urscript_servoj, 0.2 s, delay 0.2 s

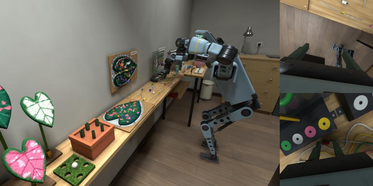R joints 134 7 -109 68 -89 75 -100, 650 -45 842, 25 -9 -96, -33 -94 0, 38. L joints 32 124 19 102 127 -97 21, 407 439 1081, 0 0 -100, 0 -100 0, 110. Torso joints 310. Base. Camera 218 1593 1390, 37 -83 -41, -91 -41 0
servoj([2.3426, 0.1269, -1.8989, 1.1841, -1.5451, 1.3107, -1.7500]) # right
rq_move(168) # right
servoj([0.5502, 2.1573, 0.3326, 1.7818, 2.2087, -1.6903, 0.3623]) # left
rq_move(0) # left
set_torso([0.310])
set_base([0.000, 0.000, 0.0000])

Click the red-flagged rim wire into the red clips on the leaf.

servoj([2.3424, 0.1258, -1.9078, 1.1854, -1.5427, 1.3024, -1.7476]) # right
servoj([0.5513, 2.1581, 0.3334, 1.7805, 2.2097, -1.6921, 0.3620]) # left
set_torso([0.308])
